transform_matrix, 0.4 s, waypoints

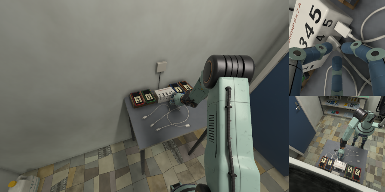R 574 -237 55, 72 2 -70, -70 -1 -72, 18, tips 0 -17 147, 14 9 146, -14 9 146. Base. Camera 50 184 713, 68 -23 -70, -32 -95 0
matrix: 0.021 -0.698 0.715 0.574 -1.000 -0.010 0.020 -0.237 -0.007 -0.716 -0.698 0.055; gripper: 0.018; thumb: 0.000 -0.017 0.147; index: 0.014 0.009 0.146; middle: -0.014 0.009 0.146
base: 0.000 0.000 0.000

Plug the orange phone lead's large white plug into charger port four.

matrix: 0.021 -0.698 0.716 0.573 -1.000 -0.010 0.021 -0.236 -0.007 -0.716 -0.698 0.056; gripper: 0.020; index: 0.016 0.009 0.146; middle: -0.015 0.009 0.147
